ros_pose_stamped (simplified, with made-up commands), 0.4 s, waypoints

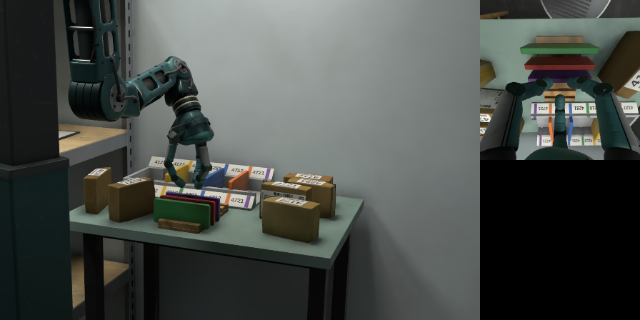R 361 -10 98, 6 2 -100, 23 97 4, 28, tips 0 -22 153, 20 11 153, -19 11 152. Base. Camera -704 -906 455, 79 57 -22, 59 -81 2
pose: {position: {x: 0.3611, y: -0.0103, z: 0.0975}, orientation: {x: 0.119, y: 0.992, z: 0.015, w: 0.031}}
gripper: {position: 0.0282}
thumb: {thumb_x: 0.0000, thumb_y: -0.0224, thumb_z: 0.1526}
index: {index_x: 0.0199, index_y: 0.0115, index_z: 0.1526}
middle: {middle_x: -0.0189, middle_y: 0.0109, middle_z: 0.1521}
base: {forward: 0.0000, left: 0.0000, turn_left: 0.000}

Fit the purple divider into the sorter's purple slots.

pose: {position: {x: 0.3605, y: -0.0109, z: 0.0610}, orientation: {x: 0.119, y: 0.993, z: -0.001, w: -0.002}}
gripper: {position: 0.0281}
thumb: {thumb_x: 0.0000, thumb_y: -0.0223, thumb_z: 0.1525}
index: {index_x: 0.0201, index_y: 0.0117, index_z: 0.1523}
middle: {middle_x: -0.0185, middle_y: 0.0113, middle_z: 0.1521}
base: {forward: -0.0001, left: 0.0000, turn_left: 0.000}
